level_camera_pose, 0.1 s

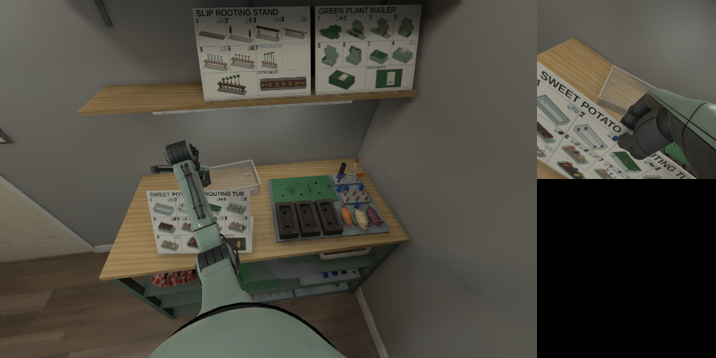R -287 644 547, 1 96 -26, -3 26 96, 0, tips 21 46 147, 30 62 148, 11 62 148, -13 48 76. Base. Camera 898, 0 71 70, 100 0 0
R428661387501596474497526596000t500500500i500500500m500500500r500500500 B500500500

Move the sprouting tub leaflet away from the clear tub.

R428659382501598480497520598000t503530486i496485494m495484491r500500498
